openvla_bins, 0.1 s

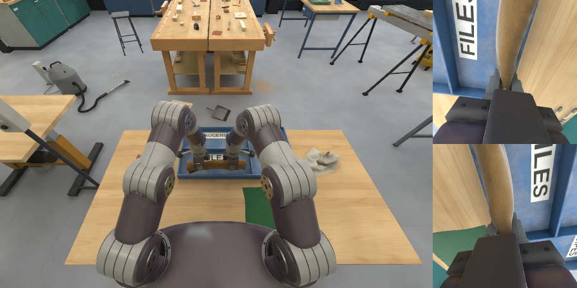R 79 115 898, 0 61 79, -1 -79 61, 28. L -83 117 894, 0 62 79, 0 79 -62, 23. Base. Head 0 52. Camera 1669, 0 -61 -79

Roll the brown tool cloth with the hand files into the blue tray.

127 130 135 128 128 128 49 128 130 135 128 128 128 37 128 128 128 128 128
